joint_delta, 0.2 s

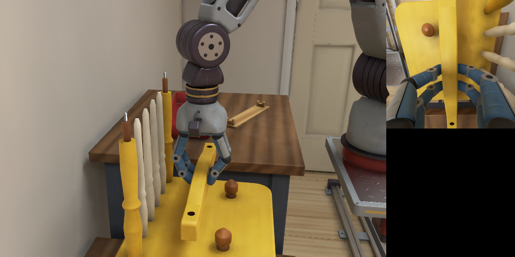R joints -30 22 121 0 36 30, 706 227 830, 0 0 -100, 100 0 0, 19, tips 18 -19 146, 18 17 146, -18 17 146, -18 -18 146. Torso joints 303. Base. Camera 619 913 1191, 14 -92 -36, -99 -15 0

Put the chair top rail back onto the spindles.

R500446471500584500485t500525487i500463479m500464479r500537479 B500500500
